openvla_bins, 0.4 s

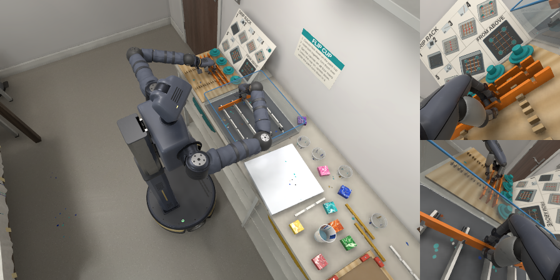R 195 -257 1545, 2 49 87, -36 -81 46, 1, tips 15 36 124, 24 51 126, 6 54 125, -10 43 56, -22 42 51. L 11 -454 1690, 23 38 90, -86 52 0, 5, tips 15 -37 124, 24 -57 125, 6 -57 125, -10 -40 66, -21 -39 60. Base. Camera 1274, 0 -50 -87

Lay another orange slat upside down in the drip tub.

129 131 133 128 128 129 0 128 128 128 128 128 128 128 128 128 128 128 128 128 128 128 128 128 128 128 128 128 0 128 125 127 128 129 127 128 130 128 128 128 128 128 128 128 128 128 128
